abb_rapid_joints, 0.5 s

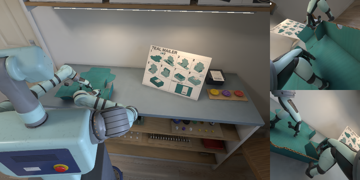R joints 42 21 -57 115 53 -152 156, 440 -69 45, 26 -1 -97, 82 -53 23, 24, tips 13 14 91, 14 64 91, 6 37 62. L joints 62 19 -42 54 108 -83 -38, 554 22 13, 0 -2 -100, 1 100 -2, 51, tips 16 6 103, 13 -78 106, 5 -37 63. Torso joints 279. Base. Camera -272 -305 820, 71 -3 -71, -5 -100 -1
T_ROB_R: MoveAbsJ [41.8,20.5,-56.7,114.7,53.5,-151.8,156.5], vmax, fine, tool0;
T_ROB_R: g_MoveTo 24.1;
T_ROB_R: Set_thumb [13.5,14.0,90.9];
T_ROB_R: Set_index [13.7,64.2,91.4];
T_ROB_R: Set_middle [5.6,37.2,61.7];
T_ROB_L: MoveAbsJ [62.4,19.4,-42.0,53.7,107.7,-83.4,-37.8], vmax, fine, tool0;
T_ROB_L: g_MoveTo 50.9;
T_ROB_L: Set_thumb [15.6,6.1,102.6];
T_ROB_L: Set_index [13.2,-78.1,105.9];
T_ROB_L: Set_middle [5.0,-36.9,62.7];
Set_torso [278.9];
Set_base [0.0,0.0,0.0];

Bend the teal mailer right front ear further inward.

T_ROB_R: MoveAbsJ [45.1,21.5,-54.3,112.6,56.7,-141.7,141.4], vmax, fine, tool0;
T_ROB_R: g_MoveTo 20.9;
T_ROB_R: Set_thumb [12.9,12.2,90.4];
T_ROB_R: Set_index [14.4,54.7,91.5];
T_ROB_R: Set_middle [5.6,37.1,62.0];
T_ROB_L: MoveAbsJ [62.3,18.4,-42.5,51.7,106.7,-82.8,-38.7], vmax, fine, tool0;
T_ROB_L: g_MoveTo 52.6;
T_ROB_L: Set_thumb [17.8,6.1,102.7];
T_ROB_L: Set_index [14.1,-81.1,105.2];
T_ROB_L: Set_middle [5.4,-36.2,62.5];
Set_torso [278.0];
Set_base [0.0,-0.1,0.0];
